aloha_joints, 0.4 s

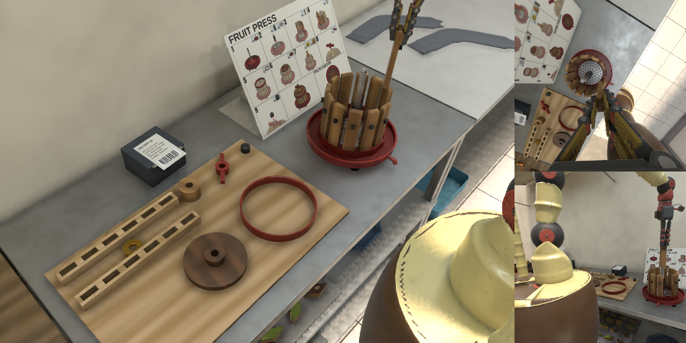R joints 33 10 26 86 1 58 -161, 520 -310 362, -1 2 -100, -79 -61 -1, 11. Torso joints 343. Base. Camera -12 509 884, 54 -43 -72, -61 -79 1
[0.575, 0.182, 0.459, 1.494, 0.022, 1.020, -2.815, 0.08, 0.343, 0.000, 0.000, 0.000]

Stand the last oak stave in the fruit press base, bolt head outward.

[0.618, 0.224, 0.469, 1.470, 0.007, 0.985, -2.849, 0.06, 0.343, 0.000, 0.000, 0.000]
